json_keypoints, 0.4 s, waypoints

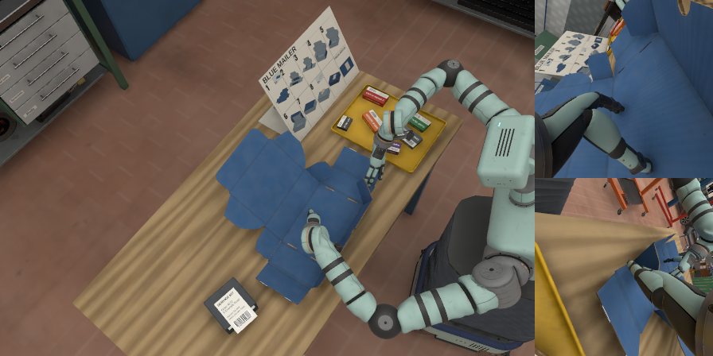R 527 -120 42, 25 -23 -94, 5 97 -22, 24, tips 47 87 62, 23 120 82, 5 128 86. L 656 164 12, 17 2 -99, -27 96 -3, 81, tips 13 12 102, 16 -84 105, 4 -90 105. Base. Camera 462 708 1423, 25 -42 -87, -93 -34 -10
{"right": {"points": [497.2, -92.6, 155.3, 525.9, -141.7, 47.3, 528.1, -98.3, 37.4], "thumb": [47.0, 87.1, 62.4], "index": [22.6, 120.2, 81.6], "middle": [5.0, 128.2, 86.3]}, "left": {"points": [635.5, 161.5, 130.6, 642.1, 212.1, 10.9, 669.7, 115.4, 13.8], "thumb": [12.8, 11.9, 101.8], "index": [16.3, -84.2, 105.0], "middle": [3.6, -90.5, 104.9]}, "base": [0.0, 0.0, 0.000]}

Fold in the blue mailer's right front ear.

{"right": {"points": [521.4, -76.4, 157.6, 571.8, -120.6, 55.6, 565.6, -77.5, 43.8], "thumb": [47.2, 87.0, 62.4], "index": [22.6, 120.4, 81.8], "middle": [2.2, 129.1, 85.4]}, "left": {"points": [637.5, 160.0, 114.0, 643.9, 208.2, -4.9, 669.2, 120.2, -3.9], "thumb": [16.8, 5.9, 102.8], "index": [19.1, -73.4, 107.0], "middle": [3.8, -89.6, 104.9]}}
